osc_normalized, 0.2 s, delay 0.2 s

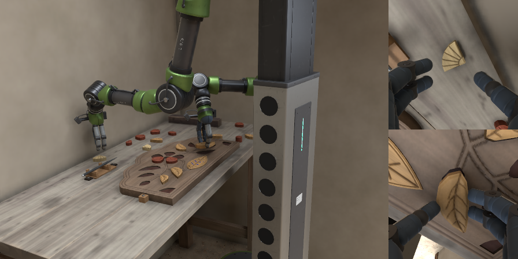R 225 12 59, 0 0 -100, 83 -56 0, 31, tips 0 -24 144, 12 25 146, -12 24 146. L 572 275 60, 0 0 -100, 91 -42 0, 49, tips 0 34 145, 12 -33 146, -12 -32 147. Base. Camera -679 1157 560, 61 -73 -29, -77 -63 -3

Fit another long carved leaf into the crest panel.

[0.001, -0.008, -0.064, -0.005, -0.016, 0.012, 0.74, 0.000, 0.000, 0.000, 0.000, 0.000, 0.000, 0.000, 0.000, 0.000, 0.000, 0.000, 0.000, 0.000, 0.000, 0.000, 0.04, 0.000, 0.019, 0.000, 0.000, -0.020, 0.000, 0.000, -0.020, 0.000, 0.000, 0.000, 0.000]
